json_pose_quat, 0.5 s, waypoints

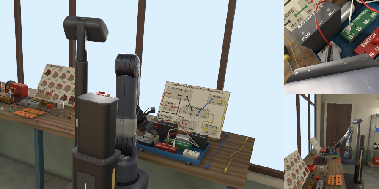R 372 -21 61, 62 -35 -70, -50 -86 -1, 11. Base. Camera -979 -548 674, 88 40 -26, 43 -90 7
{"arm": {"position": [0.372, -0.021, 0.061], "rotation": [0.097, 0.890, -0.243, 0.374], "gripper": 0.011}, "base": [0.000, 0.000, 0.000]}

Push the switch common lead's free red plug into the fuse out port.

{"arm": {"gripper": 0.023}}
